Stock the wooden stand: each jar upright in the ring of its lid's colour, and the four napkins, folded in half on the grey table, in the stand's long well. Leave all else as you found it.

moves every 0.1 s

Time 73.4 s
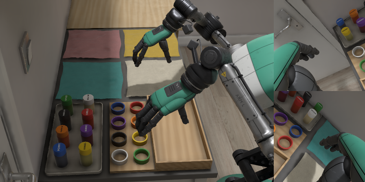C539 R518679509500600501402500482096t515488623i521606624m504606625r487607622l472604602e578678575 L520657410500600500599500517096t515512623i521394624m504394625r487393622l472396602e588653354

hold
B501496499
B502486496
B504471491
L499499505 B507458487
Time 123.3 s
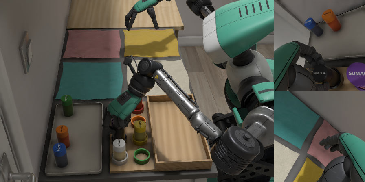C539 R510679573500600500400500493096t515488623i521606624m504606625r487607622l472604602e576678632 L490698448500600500585500552034t515478624i524429625m506429625r490457556l478458551e565670398

Lt500506500i500494500m500494500r500501501l500501501
Lr500501502l501502504
L501500500t500504500r500502506l500501503
Lr500501504l501502505e501498500
Lr500501507l500501503
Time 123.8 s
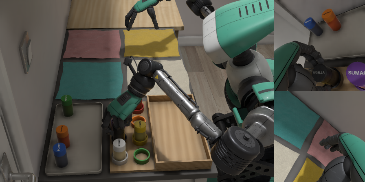C539 R510679573500600500400500493096t515488623i521606624m504606625r487607622l472604602e576678632 L490699448500600500585500552046t515484624i524423625m506423625r490459560l478460555e565670397

Lr500501505l500500503
L500500500r500501503l500500502
Lr500500502
Lr500500501l500500501
Ll501500501
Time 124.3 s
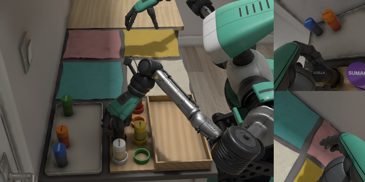C539 R510679573500600500400500493096t515488623i521606624m504606625r487607622l472604602e576678632 L490698448500600500585500552046t515484624i524423625m506423625r490460566l478460558e565670397

L500495500
L500490500
L501481500l500501501
L500475500
L496474500e498488507
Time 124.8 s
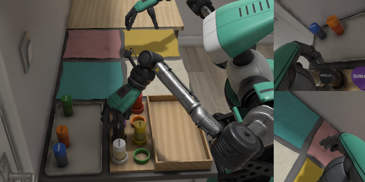C539 R510679573500600501400500493096t515488623i521606624m504606625r487607622l472604602e576678632 L489690448500600500585500552046t515484624i524423625m506423625r490460566l479461559e565668399

L490479499i499499500
L481487499
L473495499
L463500498
L456502497
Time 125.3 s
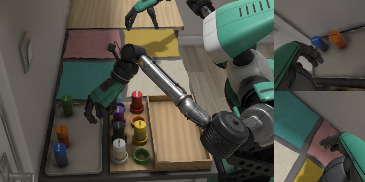C539 R510679573500600501400500493096t515488623i521606624m504606625r487607622l472604602e576678632 L475685447501600500585499552046t515484624i523422625m506423625r490460566l479461560e559665406

L452503497e480497526
L452503497
L453502497
L457503497
L466506498
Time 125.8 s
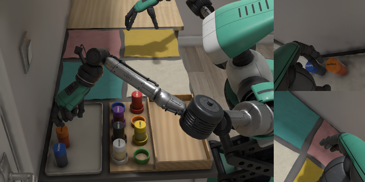C539 R510679573500600501400500493096t515488623i521606624m504606625r487607622l472604602e576678631 L451687446501600500585499552046t515484624i523422625m506423625r490460566l479461560e547665422

L475509498
L485515499
L493520500
L498520500
L500517500
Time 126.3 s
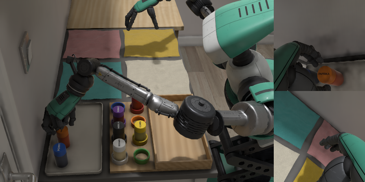C539 R510679573500600501400500493096t515488623i521606624m504606625r487607622l472604602e576678632 L445696446500600500585500552046t515484624i523422625m506423625r490460566l479461560e543669427

L501513500
L501510500e501501496
hold
L500501500
hold
Lt500495500i500504500m500505500
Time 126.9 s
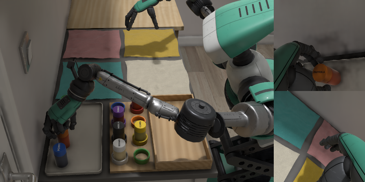C539 R510679573500600500400500493096t515488623i521606624m504606625r487607622l472604602e576678632 L445700446500600500585500552046t515484624i523422625m506423625r490460566l479461560e544670425

hold
Lt500495500i500504500
Lt500496500i500504500m500505500
Lt500496500i500504500
Lt500496500i500504500m500505500
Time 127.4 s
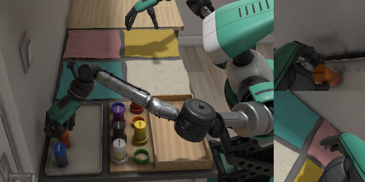C539 R510679573500600500400500493096t515488623i521606624m504606625r487607622l472604602e576678632 L445700446500600500585500552034t515478624i523429625m506430625r490460566l479461560e544670425

Lt500501500i500504500m500499500
Lt500496499i500501500m500502499
Lt501487497i500504499m500506498r500500498l500499498
Lt502478495i499507498m499510497r500500497l501500497
Lt502478495i499509498l501499497
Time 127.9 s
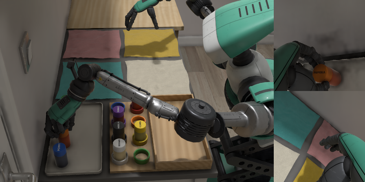C539 R510679573500600500400500493096t515488623i521606624m504606625r487607622l472604602e576678632 L445700446500600500585500552031t515476624i524430625m506430625r490460564l479461557e543670425

Li499510498m499511497r500500497l501499497
Lt502480494i499511497r500500497
Ll500500498
Lt501480494m500511496r500500497l500500498
L501497500
L501493500i499510498r500499497l500499498
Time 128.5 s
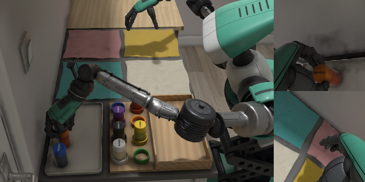C539 R510679573500600500400500493096t515488623i521606624m504606625r487607622l472604602e576678632 L445700446500600500585500552030t515476624i524430625m506431625r490460559l479460554e544670425

L502486500
L504478501
L510473504r499499498l500499498
L518474507500499500500
L527475510
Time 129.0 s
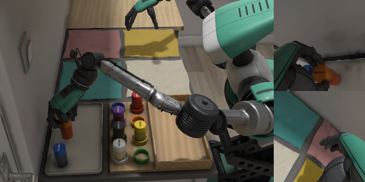C539 R510679573500600500400500493096t515488623i521606624m504606625r487607622l472604602e576678632 L450689447500600500585500553030t515476624i524430625m506431625r490458556l478458551e545666425

L534475512500499500500r500498499e513486485
L539475514500498500500e516483485
L542476516
L543479517500498499500
L544484517501498499500
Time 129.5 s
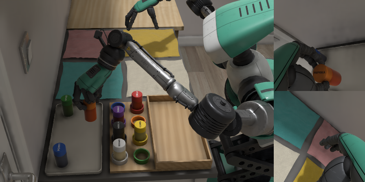C539 R510679573500600500400500493096t515488623i521606624m504606625r487607622l472604602e576678632 L470677455499600500583501555030t515476624i524430625m506431625r490457556l478458551e553659417

L546490517501498499500
L548495518500498499500e512494489
L547499518500497499500e511494491
L546502517500497499500e510494493
L541506515500497499500
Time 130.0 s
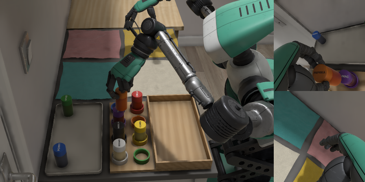C539 R510679573500600500400500493096t515488623i521606624m504606625r487607622l472604602e576678632 L492675463499600500581501559030t515476624i524430625m506431625r490457556l478458551e559656411

L533510512
L523515509501498498500
L514521506
L508525503500500499500
L503526501
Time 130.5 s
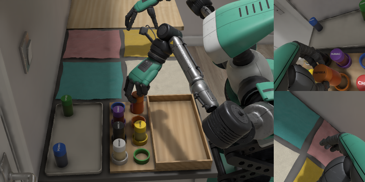C539 R510679573500600500400500493096t515488623i521606624m504606625r487607622l472604602e576678632 L505684468500600500579500561030t515476624i524430625m506431625r490457556l478458551e560659408

L501522501
L500515500
L501509500e502500498
Le502498499
hold
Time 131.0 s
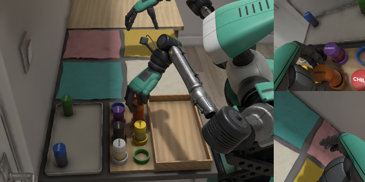C539 R510679573500600500400500493096t515488623i521606624m504606625r487607622l472604602e576678632 L506692468500600500579500561030t515476624i524430625m506431625r490457556l478458551e560661407

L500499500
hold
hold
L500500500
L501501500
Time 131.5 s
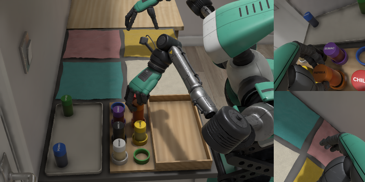C539 R510679573500600500400500493096t515488623i521606624m504606625r487607622l472604602e576678632 L506692468500600500579500561030t515476624i524430625m506431625r490457556l478458551e560661407

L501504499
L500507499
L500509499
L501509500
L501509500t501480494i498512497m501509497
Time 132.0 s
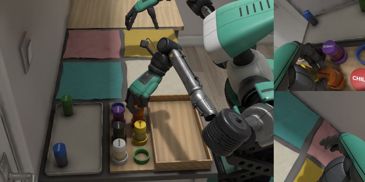C539 R510679573500600500400500493096t515488623i521606624m504606625r487607622l472604602e576678632 L506695468499600500579501561020t514469623i523435624m505434624r490457556l478458551e560663406

L500513500t503484496i499506499m500509498
L499514501
L499515501
hold
Lt504486496
Lt504493498i500502500m501504498r500501502l500501501
Lt503505501i500495501m501496500r500503506l501501503
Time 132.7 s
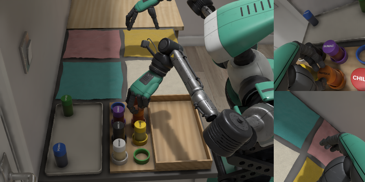C539 R510679573500600500400500493096t515488623i521606624m504606625r487607622l472604602e576678632 L506695468498600500579501561019t513468622i523434624m506434625r490457557l478459551e560663405

Lt502514502i500489501m501490500r500502507l501502507
Lt503516502i500488501m500489500r500501505l500501505
Lt504519503i501489501m500492500l500501503
Lt505519503i500496500m500497500r500500502l500500502
Lt506517503i501500500r500500502
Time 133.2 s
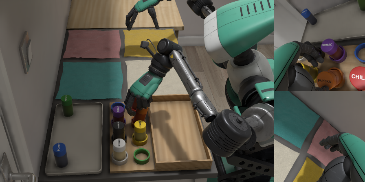C539 R510679573500600500400500493096t515488623i521606624m504606625r487607622l472604602e576678632 L506696468500600501579500561047t511484623i524422625m506423625r490459563l478461557e560664406

Lt507509501i500501500r500500502l500500502
Lt508507502m500501500r500500502
Lt509505502
Lt509504502r500501501l501500501
Lt509503501
Lt509503501
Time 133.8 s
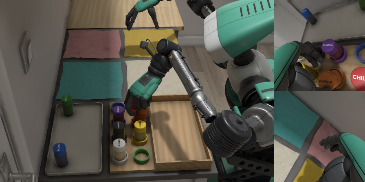C539 R510679573500600500400500493096t515488623i521606624m504606625r487607622l472604602e576678632 L506695467501600501579499561049t513487624i524423625m506423625r490460566l479461559e560664405

L499508502t510502501
L499503502
L499493501t509501501
L498482501
L496476501t500498500
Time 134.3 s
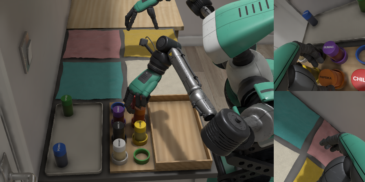C539 R510679573500600501400500493096t515488623i521606624m504606625r487607622l472604602e576678632 L505692468501600500579499561050t522488625i524423625m506423625r490460566l479461560e559662407

L492478502t494499499e500488508
L484486504500501501500t493494499i500503500m500502500r500500499l500500499
L475494506500503500500t495499499i499500500m500499500r500499500l500501500
L466501509500505500500t497499500i500499500
L460504510500505500500l500500501
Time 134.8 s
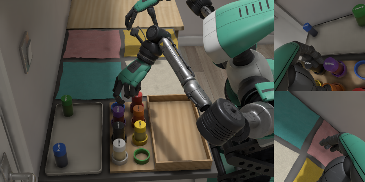C539 R510679573500600501400500493096t515488623i521606624m504606625r487607622l472604602e576678632 L495685471501600500582500558046t516484624i523423625m506423625r490460566l479461559e556659413

L455504511500505501500
L453504512500505501500e484501525
L453505512500505501500r500501500e485501526
L453504512500506501500e484503529
L453503512500506501500
